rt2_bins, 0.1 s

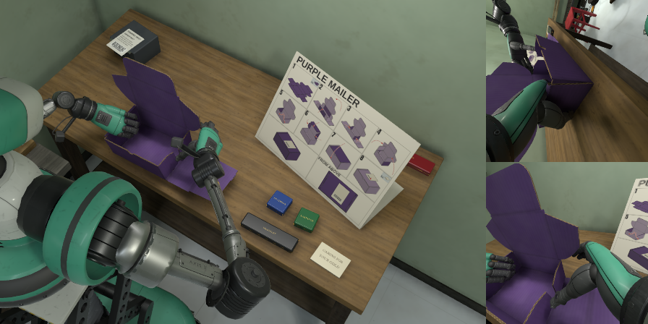R 468 -121 907, 17 66 -73, 98 -10 14, 96, tips 15 -12 123, 21 106 124, 4 106 125, -13 107 122, -28 104 102. L 480 102 823, 56 -14 -82, 18 98 -5, 4, tips 14 -39 123, 21 -57 124, 4 -57 124, -12 -57 121, -27 -56 109. Base. Camera -241 -602 2103, 50 22 -84, 41 -91 0

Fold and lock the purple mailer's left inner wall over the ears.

0 125 118 129 106 128 130 0 128 128 128 128 128 128 128 128 128 128 128 128 128 128 128 128 128 128 128 128 128 255 128 128 128 128 128 128 128 128 128 128 128 128 128 128 128 128 128 128
